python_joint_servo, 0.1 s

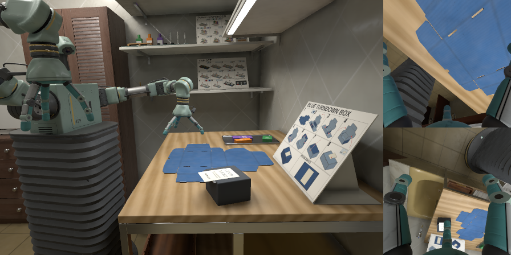R joints -3 132 7 106 -78 98 77, 361 -427 1139, 0 0 -100, 0 100 0, 142, tips 0 -82 147, 71 41 147, -71 41 147. L joints 98 33 -93 89 -115 113 20, 523 169 964, -10 -3 -99, 100 2 -10, 142, tips 0 109 127, 95 -55 129, -95 -55 129. Torso joints 328. Base. Camera 827 -903 1218, -22 96 -20, 98 22 -4
right.servo_j([-0.056, 2.305, 0.130, 1.847, -1.369, 1.711, 1.341])
right.gripper.move(0.142)
right.move_thumb(0.000, -0.082, 0.147)
right.move_index(0.071, 0.041, 0.147)
right.move_middle(-0.071, 0.041, 0.147)
left.servo_j([1.705, 0.577, -1.629, 1.550, -2.008, 1.969, 0.352])
left.gripper.move(0.142)
left.move_thumb(0.000, 0.109, 0.127)
left.move_index(0.095, -0.055, 0.129)
left.move_middle(-0.095, -0.055, 0.129)
torso.move(0.328)
base.move(0.000, 0.000, 0.000)

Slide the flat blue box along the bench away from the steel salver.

right.servo_j([-0.056, 2.306, 0.130, 1.845, -1.369, 1.712, 1.340])
left.servo_j([1.616, 0.651, -1.584, 1.466, -2.069, 1.969, 0.608])
left.move_thumb(0.000, 0.110, 0.128)
